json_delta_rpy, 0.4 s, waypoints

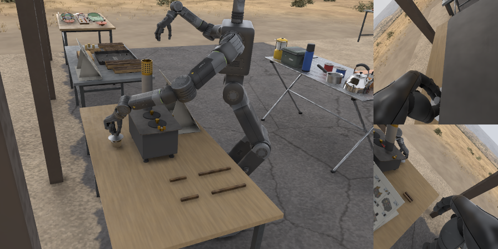R 449 -340 441, 0 0 -100, 71 71 0, 70, tips 15 4 124, 24 90 126, 6 89 126, -10 40 66, -21 40 59. L 571 357 79, 0 1 -100, -86 51 1, 10, tips 15 -34 124, 24 -58 125, 6 -59 125, -10 -40 63, -21 -39 56. Base. Camera 52 1752 883, 9 -89 -45, -99 -13 4

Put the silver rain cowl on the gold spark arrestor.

{"right": {"position": {"x": 0.1, "y": 0.0, "z": -0.1}, "thumb": {"thumb_x": -0.1, "thumb_y": 0.3, "thumb_z": 0.0}, "index": {"index_x": 0.0, "index_y": -0.6, "index_z": 0.0}, "middle": {"middle_x": 0.0, "middle_y": -0.6, "middle_z": 0.0}, "ring": {"ring_x": -0.1, "ring_y": -0.1, "ring_z": 0.0}, "little": {"little_x": -0.3, "little_y": 0.1, "little_z": -0.7}}, "left": {"position": {"x": 0.3, "y": -0.3, "z": 26.9}, "grip": 0.00, "thumb": {"thumb_x": 0.8, "thumb_y": -9.5, "thumb_z": -3.2}, "index": {"index_x": -0.9, "index_y": 5.0, "index_z": -2.0}, "middle": {"middle_x": -0.2, "middle_y": 5.1, "middle_z": -2.3}, "ring": {"ring_x": 0.0, "ring_y": 0.0, "ring_z": -3.0}, "little": {"little_x": 0.1, "little_y": -0.1, "little_z": -3.3}}, "base": {"forward": -0.1, "left": -0.1, "turn_left": 0.0}}
